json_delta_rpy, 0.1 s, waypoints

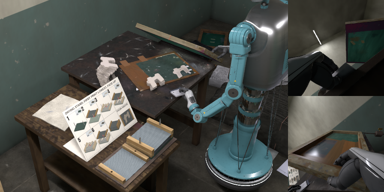R 365 -143 159, -1 98 -21, 100 1 0, 30, tips 15 24 124, 21 69 125, 4 69 125. L 357 257 75, 87 -35 -34, -32 12 -94, 6, tips 13 -37 123, 21 -58 124, 3 -59 124. Base. Camera -662 1903 1500, 50 -62 -60, -77 -63 1

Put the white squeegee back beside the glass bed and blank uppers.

{"right": {"position": {"x": 0.5, "y": -16.1, "z": 11.3}, "rotation": {"roll": 8.2, "pitch": 0.2, "yaw": 0.0}, "grip": 0.15, "thumb": {"thumb_x": -0.2, "thumb_y": 23.6, "thumb_z": -7.0}, "index": {"index_x": -0.5, "index_y": -16.2, "index_z": -4.8}, "middle": {"middle_x": 0.0, "middle_y": -9.4, "middle_z": -2.9}}, "left": {"position": {"x": 0.7, "y": -0.3, "z": -3.5}, "rotation": {"roll": 0.6, "pitch": 1.6, "yaw": 0.0}, "grip": 0.00, "thumb": {"thumb_x": 7.9, "thumb_y": -27.0, "thumb_z": -13.0}, "index": {"index_x": -1.0, "index_y": 19.0, "index_z": -8.3}, "middle": {"middle_x": 0.9, "middle_y": 10.5, "middle_z": -5.1}}, "base": {"forward": -0.2, "left": 0.5, "turn_left": 0.0}}
